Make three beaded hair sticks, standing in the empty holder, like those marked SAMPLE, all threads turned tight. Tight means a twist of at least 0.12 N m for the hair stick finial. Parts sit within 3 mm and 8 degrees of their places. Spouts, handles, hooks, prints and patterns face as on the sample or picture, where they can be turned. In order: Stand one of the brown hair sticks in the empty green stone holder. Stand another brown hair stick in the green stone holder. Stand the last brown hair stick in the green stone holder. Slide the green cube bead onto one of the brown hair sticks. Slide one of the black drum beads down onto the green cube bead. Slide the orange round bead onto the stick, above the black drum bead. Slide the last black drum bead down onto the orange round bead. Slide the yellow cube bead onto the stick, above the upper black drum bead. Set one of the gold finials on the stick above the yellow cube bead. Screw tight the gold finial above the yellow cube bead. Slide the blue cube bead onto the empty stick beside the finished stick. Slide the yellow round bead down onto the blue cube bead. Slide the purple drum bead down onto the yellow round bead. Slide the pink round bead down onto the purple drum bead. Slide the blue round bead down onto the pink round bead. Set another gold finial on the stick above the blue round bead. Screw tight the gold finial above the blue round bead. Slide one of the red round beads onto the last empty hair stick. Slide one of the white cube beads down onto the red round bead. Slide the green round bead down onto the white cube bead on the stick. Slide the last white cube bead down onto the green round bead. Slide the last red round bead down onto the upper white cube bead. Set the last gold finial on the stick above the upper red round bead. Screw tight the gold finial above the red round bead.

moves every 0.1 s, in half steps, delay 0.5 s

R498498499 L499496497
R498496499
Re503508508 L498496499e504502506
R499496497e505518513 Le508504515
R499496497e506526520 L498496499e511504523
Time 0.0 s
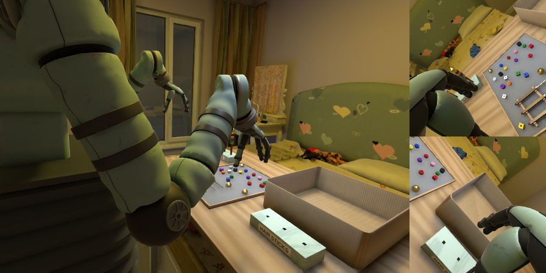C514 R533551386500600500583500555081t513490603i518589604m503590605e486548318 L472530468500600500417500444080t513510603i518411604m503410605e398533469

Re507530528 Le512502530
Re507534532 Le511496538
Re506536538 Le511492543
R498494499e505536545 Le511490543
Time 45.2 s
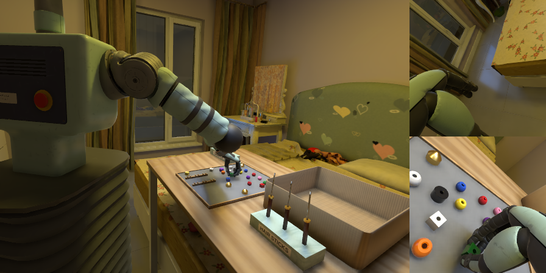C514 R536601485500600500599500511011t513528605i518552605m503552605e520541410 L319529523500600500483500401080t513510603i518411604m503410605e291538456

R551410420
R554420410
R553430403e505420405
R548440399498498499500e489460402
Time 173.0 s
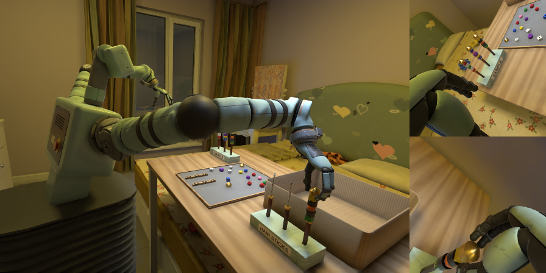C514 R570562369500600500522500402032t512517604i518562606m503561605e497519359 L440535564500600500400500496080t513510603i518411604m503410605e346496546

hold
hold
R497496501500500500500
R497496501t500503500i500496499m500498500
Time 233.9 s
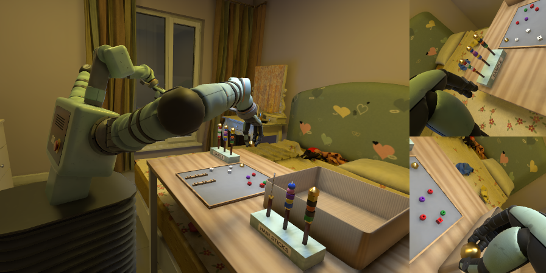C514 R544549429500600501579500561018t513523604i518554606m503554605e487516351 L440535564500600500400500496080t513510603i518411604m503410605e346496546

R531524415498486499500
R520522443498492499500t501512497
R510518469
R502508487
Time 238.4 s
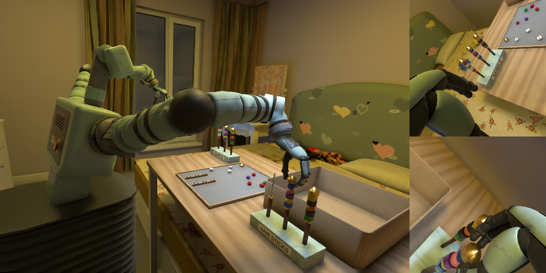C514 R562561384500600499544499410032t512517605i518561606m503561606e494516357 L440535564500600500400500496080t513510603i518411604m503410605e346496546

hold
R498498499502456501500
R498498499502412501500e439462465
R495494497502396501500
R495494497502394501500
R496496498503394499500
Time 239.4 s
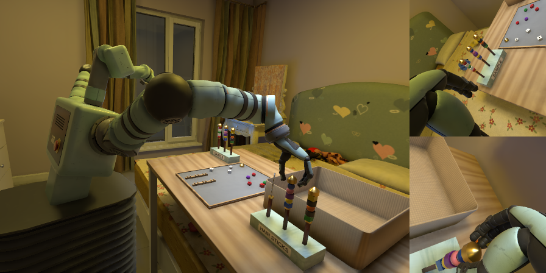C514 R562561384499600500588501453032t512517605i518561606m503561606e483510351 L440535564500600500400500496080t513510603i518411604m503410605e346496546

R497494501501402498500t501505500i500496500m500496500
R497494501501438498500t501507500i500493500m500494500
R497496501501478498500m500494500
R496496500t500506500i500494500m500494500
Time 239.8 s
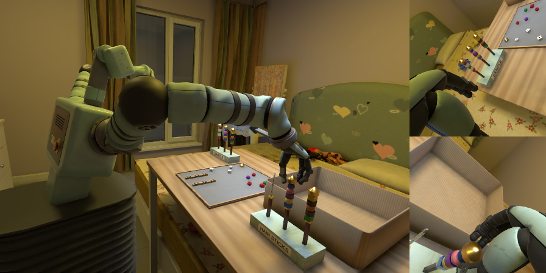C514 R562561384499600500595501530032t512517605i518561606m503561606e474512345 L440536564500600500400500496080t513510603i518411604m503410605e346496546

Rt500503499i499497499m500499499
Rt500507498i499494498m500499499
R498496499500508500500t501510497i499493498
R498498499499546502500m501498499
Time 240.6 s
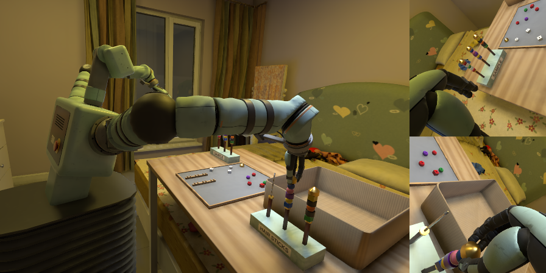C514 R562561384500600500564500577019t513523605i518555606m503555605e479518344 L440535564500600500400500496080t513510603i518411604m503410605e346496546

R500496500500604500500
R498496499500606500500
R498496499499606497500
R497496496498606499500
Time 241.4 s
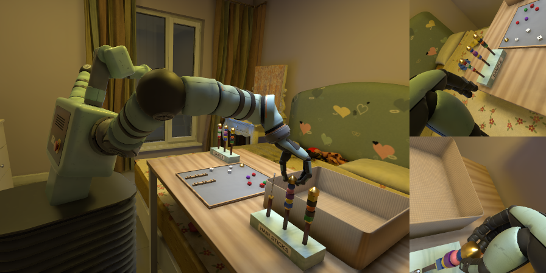C514 R562561384499600501585501448018t512523604i519554605m503554605e480508350 L440536564500600500400500496080t513510603i518411604m503410605e346496546

Rt500498500i500502500m500502500
Rt500498500i500502500m500503500
Rt501496500i500505500m500506500
hold
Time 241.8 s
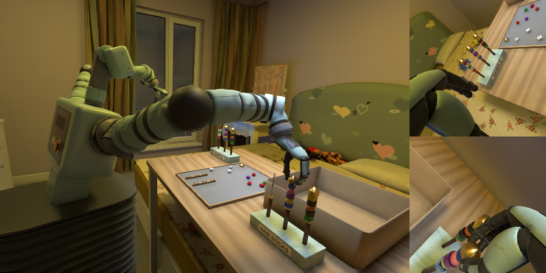C514 R562561384500600500545500410019t512522605i519555606m503554606e492515357 L441536564500600500400500496080t513510603i518411604m503410605e346496546

Ri499503500
hold
hold
Rm501500500
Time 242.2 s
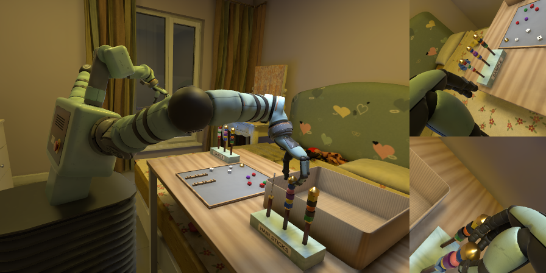C514 R562561384500600500544500410024t511520605i519557606m503557605e493515357 L440535564500600500400500496080t513510603i518411604m503410605e346496546

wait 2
R496496500502458501500e475482484
R496496500501414503500
R495496497502396501500
R496496498503394499500
R498494499503394499500
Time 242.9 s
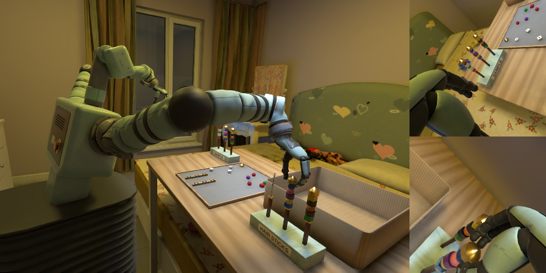C514 R562561384500600500544500410031t512517605i518561606m504561605e493515357 L440535564500600500400500496080t513510603i518411604m503410605e346496546

R499496502503394499500e464516469
R500496500503396499500
R498496499503396499500
R498496499503396499500
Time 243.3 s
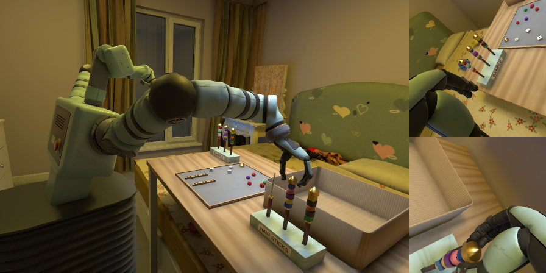C514 R562561384499600500583501444031t512517605i518561606m504561605e483509352 L440535564500600500400500496080t513510603i518411604m503410605e346496546

R497496501501402498500t500504500i500496500m500497500
R499494502501438498500t500506500i500494500m500495500
R499494502501478498500t500506500i500494500m500495500
Rt500505500i500494500m500495500
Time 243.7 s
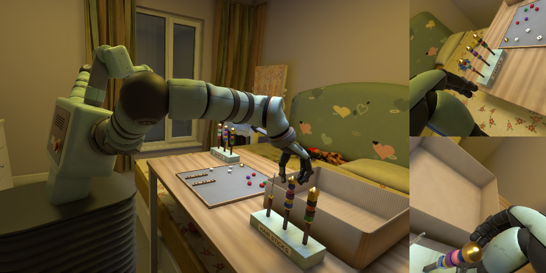C514 R562561384499600500598501520031t512517605i518561606m504561605e474511345 L440536564500600500400500496080t513510603i518411604m503410605e346496547

Rt500501499i500498499m500499499
Rt501505498i500496498m500499499
Rt501510497i500494498m500498499
Rt501512497i499493498
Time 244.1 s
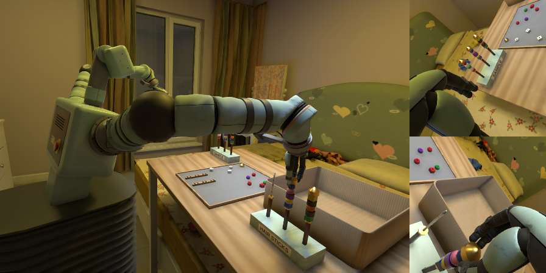C514 R562561384499600500565500576026t512520605i518558606m504559605e479518345 L440535564500600500400500496080t513510603i518411604m503410605e346496546

R496496500500508500500m500497499
R496496498499546502500t501510498
R496496498499584502500i500492498e473472496
R496496500498600499500
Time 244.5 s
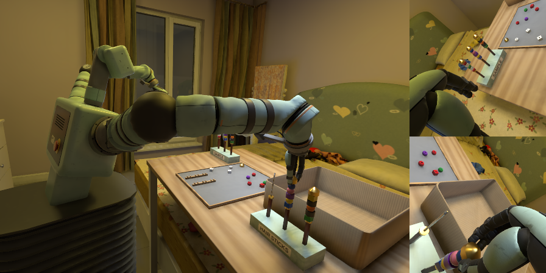C514 R562561384500600500564500577021t512522604i518555605m504556605e479518345 L440535564500600500400500496080t513510603i518411604m503410605e346496546

R497496501499604497500
R499496502500604500500e514468527
R500496500500604500500
R501496498499606497500
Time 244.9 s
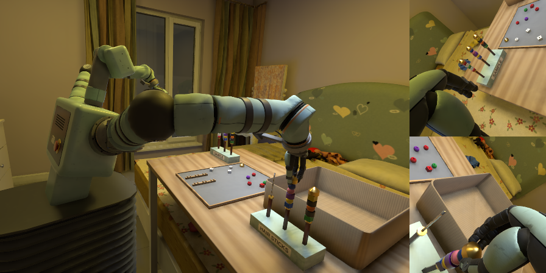C514 R562561384499600500575501566019t512523604i517555605m504555605e477516344 L440535564500600500400500496080t513510603i518411604m503410605e346496546

R499496497499606497500
R496496498500606500500
R496496498499598502500t502508498i499495499m500498499
R497496496497560501500t501503500i500498500m500499500
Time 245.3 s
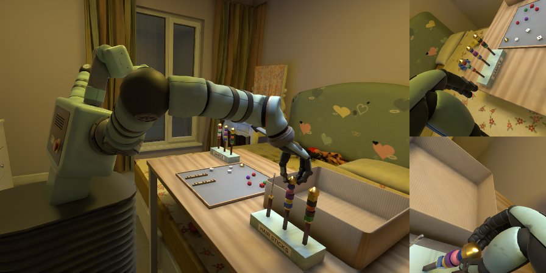C514 R562561384498600500600502495019t512523604i518554605m504555605e475508347 L440536564500600500400500496080t513510603i518411604m503410605e346496546

R497496496498520499500t500499500i500501500m500501500
R495496497500504500500t500499500
Rt500498500i500502500m500502500
Rt500498500i500502500m500503500
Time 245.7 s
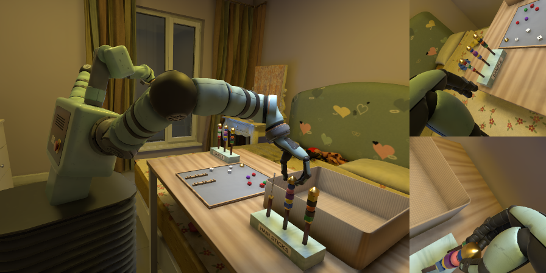C514 R562561384500600501566501425019t512523604i518554605m504555605e487510355 L440536564500600500400500496080t513510603i518411604m503410605e346496546

Rt500496500i500504500m500504500
Ri500504500
Rt501498500
Rm500501500
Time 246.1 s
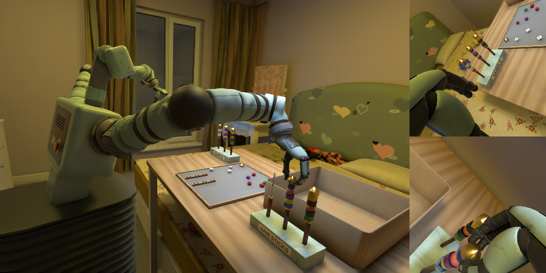C514 R562561383500600500543500410022t512521605i518556605m504556605e493514357 L440535564500600500400500496080t513510603i518411604m503410605e346496546

hold
hold
R497498501500456500500e474480485
R497498501501412498500
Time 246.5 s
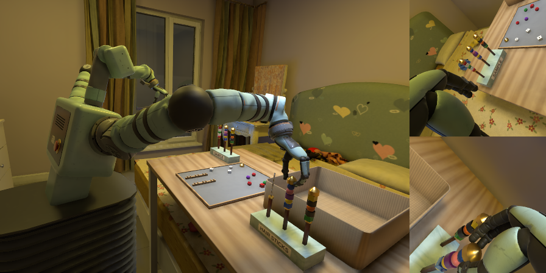C514 R562561384499600500543501410029t512518605i518559605m504560605e493515357 L440536564500600500400500496080t513510603i518411604m503410605e346496546

R495494497501396498500
R495494497500394500500e437480466
R496496498500394500500
R500498500503394499500
R501496498503394499500
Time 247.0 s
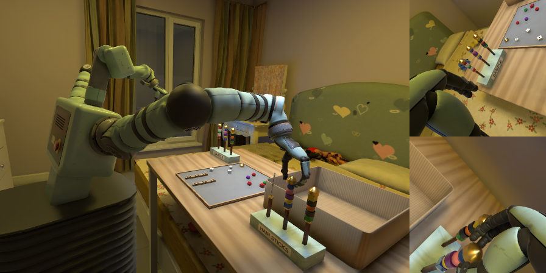C514 R562562384499600500555501417031t512518605i518561606m504561605e490512356 L441536564500600500400500496080t513510603i518411604m503410605e346496546

R499496497503396499500
R498496499502396501500
R497496501501402498500t500504500i499496500m500498500
R499494502501438498500t500506500i499494500m500496500
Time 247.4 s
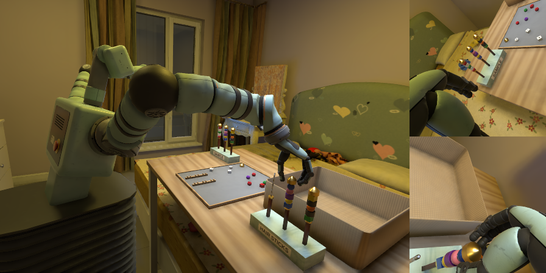C514 R561561384499600499598501481031t512518605i518561606m504561605e476507349 L440535564500600500400500496080t513510603i518411604m503410605e346496546

R497494501501478498500i500494500m500496500
Rt500505500i500494500m500496500
Rt500500499i500499500m500496501
Rt500501499i500497499m500498500
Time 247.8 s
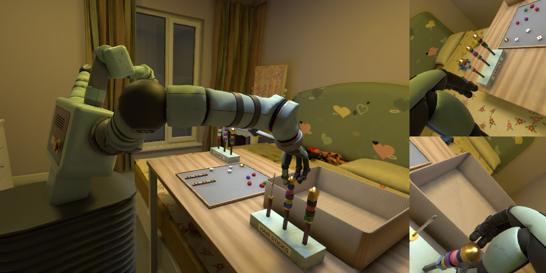C514 R561561383499600500582501557031t512518605i518561606m504561605e475514344 L440535564500600500400500496080t513510603i518411604m503410605e346496547

Rt501506499i500495499m500500499
Rt501510498i500493498m500500499
R497496501500508500500
R497498501499544502500m500498499e486490496
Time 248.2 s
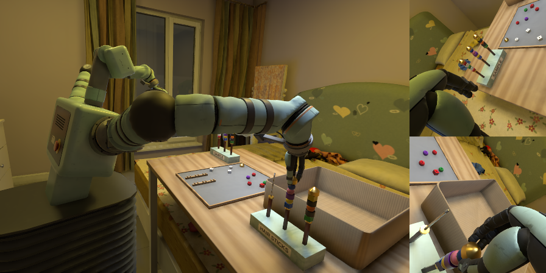C514 R562561384500600500563499577021t512522605i518556606m504557605e478517344 L440536564500600500400500496080t513510603i518411604m503410605e346496546

R498498499497584501500i499493498
R498496499498602499500t502509498
R499496502501604498500t502510498i499492498e495456520
R501496503501604498500t503511498m500498500
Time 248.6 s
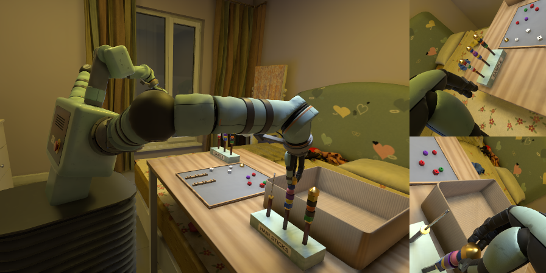C514 R562561384500600500564499577020t512523604i518554606m504555605e478517344 L440535564500600500400500496080t513510603i518411604m503410605e346496546

R500496500501606498500t503511497
R499498497501606498500
R499498497499606497500i499491497m500497499
R499496497498606499500
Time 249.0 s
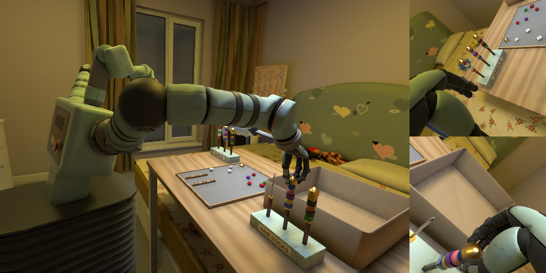C514 R562561384499600499594501534019t512523604i518554606m504555604e474511345 L440535564500600500400500496080t513510603i518411604m503410605e346496546

R499496497500598500500t502508498i500493498m500498499
R497498496500560500500t501503500i500498500m500499500
Rt500499500i500501500m500501500
R494496499500504500500i500502500m500502500
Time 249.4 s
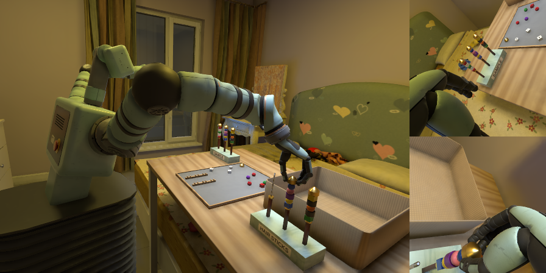C514 R562561384500600500590500457019t512524604i518555606m503555605e479506351 L440536564500600500400500496080t513510603i518411604m503410605e346496546

Rt500499500i500502500m500503500
Rt500498500i500503500m500503500
Rt500496500i500506500m500505500
Rt501496500i500505500m500503500
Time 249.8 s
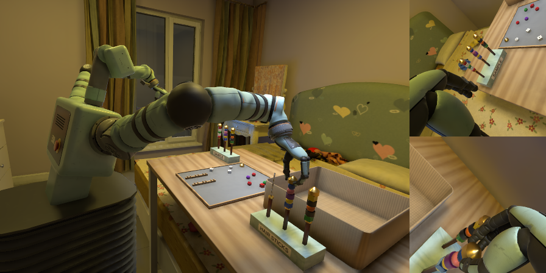C514 R562561384500600500545500411019t512523604i518554606m503555605e492514357 L441536564500600500400500496080t513510603i518411604m503410605e346496546

hold
Ri500500499
hold
hold
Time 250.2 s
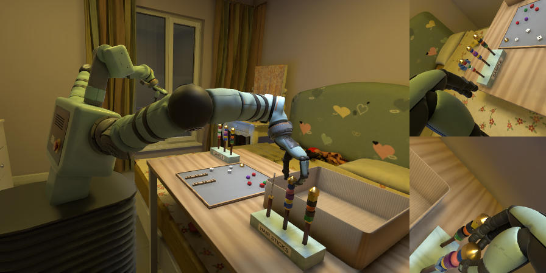C514 R562561384500600500544500410024t512521605i518557606m503558605e493514357 L440535564500600500400500496080t513510603i518411604m503410605e346496546

hold
R498498499500456500500e472478484
R498498499502412501500
R495494497502396501500
R495492497501394498500
R496494498501394498500e447500466
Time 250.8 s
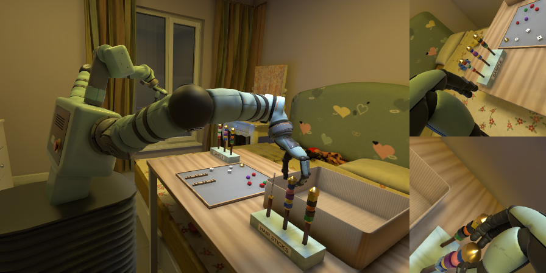C514 R562561384500600500544500410031t513517605i518561605m503561605e493514358 L440535564500600500400500496080t513510603i518411604m503410605e346496546

R498498499502394501500
R501498498502394501500
R501496498503396499500
R498496499503396499500
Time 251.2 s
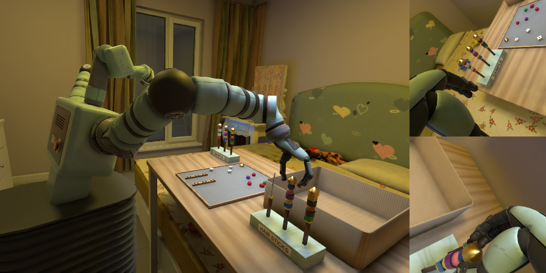C514 R562562384499600500583501444031t513517605i518561605m503561605e482506353 L440535564500600500400500496080t513510603i518411604m503410605e346496546

R497494501501402498500t500503500i500498500m500498500
R497494501501438498500t500505500i500493500m500495500
R497496501501478498500t500505500i500496500
Rt500505500i500496500m500495500
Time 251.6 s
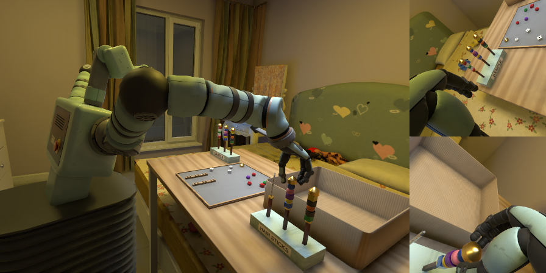C514 R562561384499600499598501521031t513517605i518561605m503561605e473509346 L440536564500600500400500496080t513510603i518411604m503410605e346496546

Rt500505500i500496500m500495500
Rt500502499i500499500m500501500
R497496501t500505498i500497499m500500499
Rt501509497i499495498m500499499
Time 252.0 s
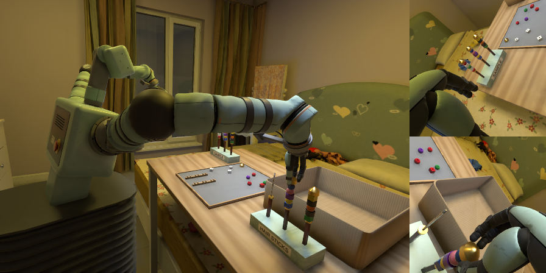C514 R562561384500600500565500576027t513520605i518559605m503559605e478517345 L441535564500600500400500496080t513510603i518411604m503410605e346496546

R497496501500508500500
R498496499499544502500t501509498i499494498m500497499
R496496498497584501500e472470498
R496496498498602499500i500493498
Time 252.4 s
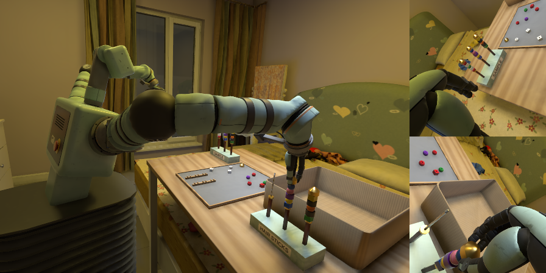C514 R562561384500600500563499577020t513522605i518556605m503555605e478517345 L440535564500600500400500496080t513510603i518411604m503410605e346496546

R497496501501604498500t501509498i500493499
R499496502501604498500
R500496500501604498500e534482531
R501496498501606498500
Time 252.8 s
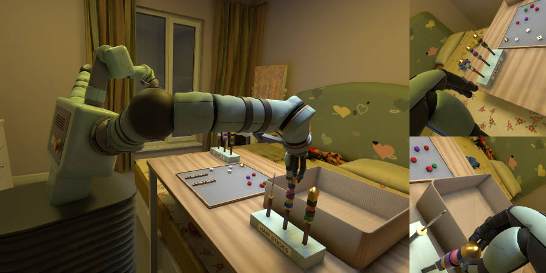C514 R562561384499600500574500567019t513524604i517556605m503555605e477515344 L441535564500600500400500496080t513510603i518411604m503410605e346496546

R499496497499606497500
R497496496498606499500
R497496496500598500500t502507499i500495499m500498500
R497496496500560500500t501502500i500498500m500499500
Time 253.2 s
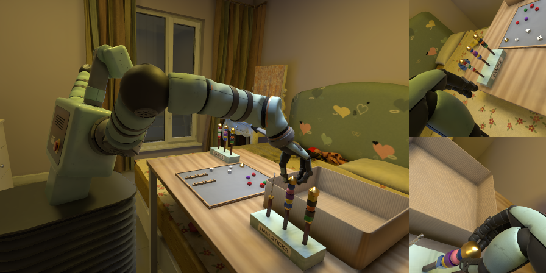C514 R562561384499600500600501496019t512524604i518555605m503555605e474506349 L440535564500600500400500496080t513510603i518411604m503410605e346496546

R496496498500522500500t500499500i500501500m500501500
Rt500499500m500502500
Rt500499500i500502500m500502500
Rt500498500i500503500m500503500
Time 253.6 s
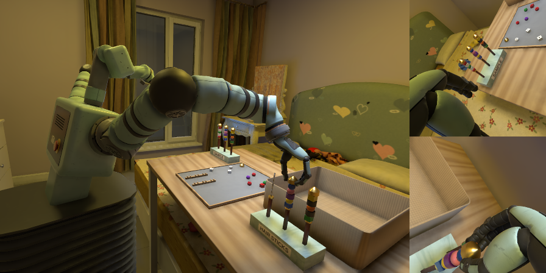C514 R562561384500600500566500425019t512523604i518555605m503555605e487508355 L440536564500600500400500496080t513510603i518411604m503410605e346496546

R498498499t500497500i500504500m500503500
Rm500503500
Rt501498500
Rt501498500m500502500
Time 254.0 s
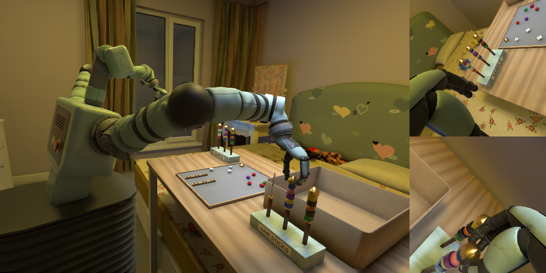C514 R562561383500600500544500410022t511522605i518556606m503556605e492513358 L440535564500600500400500496080t513510603i518411604m503410605e346496546

hold
hold
hold
R496498498500456500500
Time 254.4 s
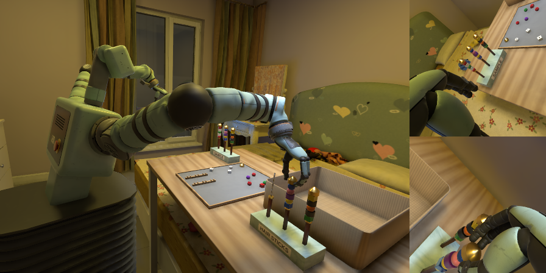C514 R562561384500600500544500410028t511519604i518560606m503559605e493514358 L440536564500600500400500496080t513510603i518411604m503410605e346496546

R496498498499412502500e440452474
R494492499500396500500
R496494500502394501500
R498496499502394501500
R499498497502394501500e465520466
R499496497503394499500
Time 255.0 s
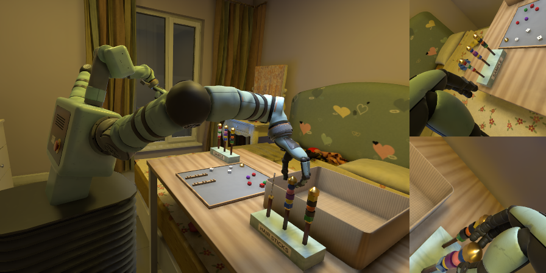C514 R562562384500600500555500417031t512518604i518561606m503561605e489510357 L441536564500600500400500496080t513510603i518411604m503410605e346496546

R498496499503394499500
R498496499501396498500
R497496501501402498500t500503500i500496500m500498500
R497494501501438498500t500506500i500494500m500496500
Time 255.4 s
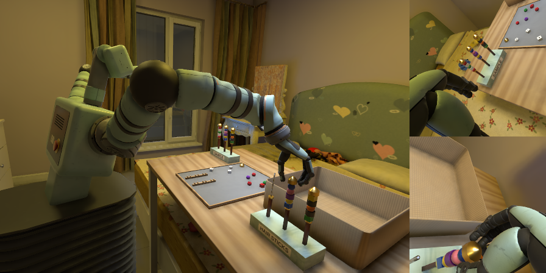C514 R562561384499600499598501481031t512518604i518561606m503561605e476505350 L440535564500600500400500496080t513510603i518411604m503410605e346496546

R499494502500478500500i500494500m500496500
Rt500505500i500494500m500495500
R496496500500500500500t500499500i500499500m500496500
Rm500496500
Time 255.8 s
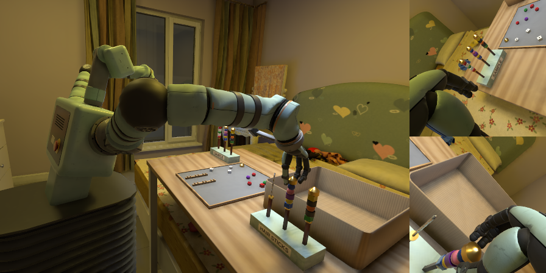C514 R562562384499600500582501557031t512518604i518561606m503561605e475514344 L440535564500600500400500496080t513510603i518411604m503410605e346496546

Rt501505499i499496499m501500500
Rt501511498i499493498
R498496499500508500500t501510498
R496498498500546500500i500493498m500498499
